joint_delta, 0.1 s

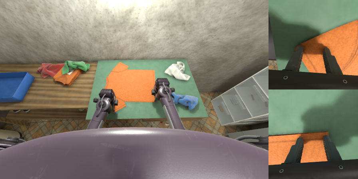R joints 2 0 -10 88 10 -90 -89, 458 -169 19, 1 0 -100, -100 2 -1, 40. L joints -12 3 -15 102 13 -90 -88, 379 155 19, 0 0 -100, 100 -2 0, 40. Torso joints 807. Base. Head 0 60. Camera 120 0 741, 50 0 -87, 0 -100 0

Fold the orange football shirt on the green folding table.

R500500500497500502500500 L502499501496500502500500 B500500500
